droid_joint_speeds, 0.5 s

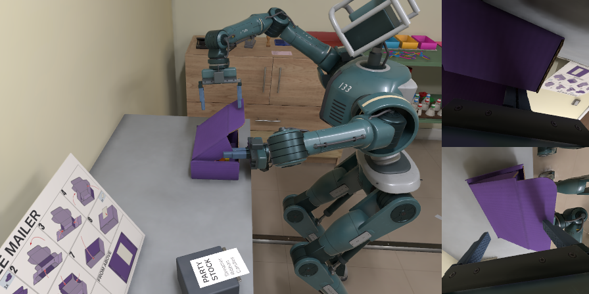R joints 122 10 -114 69 -40 78 -41, 501 11 205, -8 27 -96, -100 0 9, 110. L joints 95 27 -132 130 -11 -109 130, 479 133 93, 100 9 -1, -9 99 -10, 2. Torso joints 276. Base. Camera 482 1110 739, 1 -84 -54, -100 -2 1

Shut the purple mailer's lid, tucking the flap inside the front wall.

[-0.30, -0.30, -0.04, -0.38, 0.07, 0.28, -0.03, 0.00, 0.00, 0.00, 0.00, 0.00, 0.00, 0.00, 0.00, 1.00, 0.000, 0.000, 0.000, 0.000]
